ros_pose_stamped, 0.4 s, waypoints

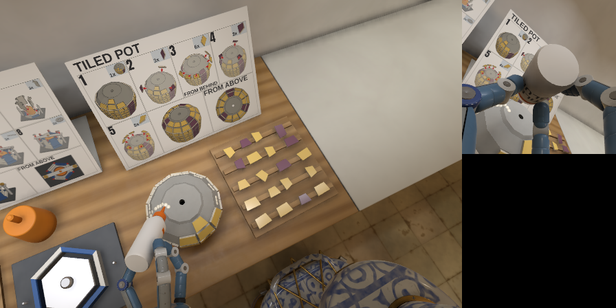R 433 398 234, 97 -24 9, -25 -94 23, 31, tips 0 -25 147, 23 19 145, -13 10 142. Base. Camera 354 324 713, 34 -22 -91, -44 -89 5
pose: {position: {x: 0.4332, y: 0.3979, z: 0.2344}, orientation: {x: 0.674, y: -0.004, z: 0.719, w: 0.171}}
gripper: {position: 0.0315}
thumb: {thumb_x: 0.0000, thumb_y: -0.0253, thumb_z: 0.1466}
index: {index_x: 0.0227, index_y: 0.0185, index_z: 0.1452}
middle: {middle_x: -0.0130, middle_y: 0.0102, middle_z: 0.1418}
base: {forward: 0.0000, left: 0.0000, turn_left: 0.000}

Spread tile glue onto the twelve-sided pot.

pose: {position: {x: 0.4438, y: 0.3892, z: 0.2556}, orientation: {x: 0.680, y: -0.174, z: 0.712, w: -0.006}}
gripper: {position: 0.0165}
thumb: {thumb_x: 0.0000, thumb_y: -0.0149, thumb_z: 0.1423}
index: {index_x: 0.0140, index_y: 0.0060, index_z: 0.1409}
middle: {middle_x: -0.0127, middle_y: 0.0104, middle_z: 0.1418}
base: {forward: 0.0004, left: 0.0004, turn_left: 0.000}
